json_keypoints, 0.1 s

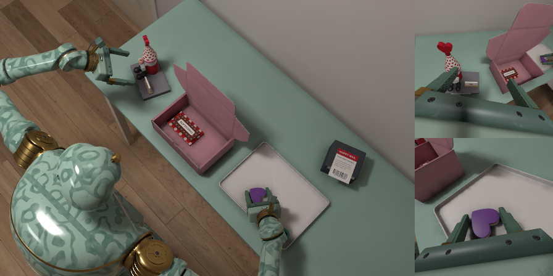R 523 -311 19, 52 63 -58, 77 -63 0, 66. L 507 290 235, 67 -47 -58, -58 -81 -1, 110. Base. Camera 122 -410 1439, 29 25 -93, 67 -75 1
{"right": {"points": [460.8, -386.4, 88.4, 489.7, -283.6, 19.1, 555.9, -337.8, 19.0]}, "left": {"points": [426.6, 346.3, 304.5, 468.6, 236.8, 234.6, 544.5, 342.4, 235.8]}, "base": [0.0, 0.0, 0.000]}

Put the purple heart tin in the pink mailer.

{"right": {"points": [460.9, -387.5, 87.2, 490.1, -285.0, 17.8, 555.1, -338.2, 17.4]}, "left": {"points": [426.7, 346.0, 304.7, 468.7, 236.6, 234.7, 544.6, 342.1, 236.0]}}
